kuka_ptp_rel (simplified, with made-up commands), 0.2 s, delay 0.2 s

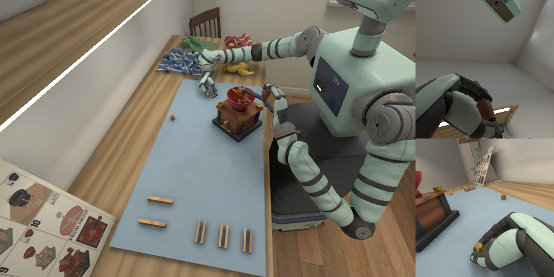R joints 39 56 -20 87 143 -82 22, 500 -204 21, -49 70 -53, 82 57 0, 6, tips 13 26 105, 13 52 105, 6 37 53. L joints 16 33 -15 139 134 -23 -66, 361 47 202, 30 -95 -8, -7 7 -100, 34, tips 13 -13 104, 20 -58 105, 5 -63 106. Torso joints 180. Camera 598 555 594, -6 -65 -76, -100 9 0

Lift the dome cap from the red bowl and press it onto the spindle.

R: GRIP(10.6)
R: SET_thumb({thumb_x 0.3, thumb_y -3.0, thumb_z 0.0})
R: SET_index({index_x 0.0, index_y 2.7, index_z 0.2})
L: GRIP(19.6)
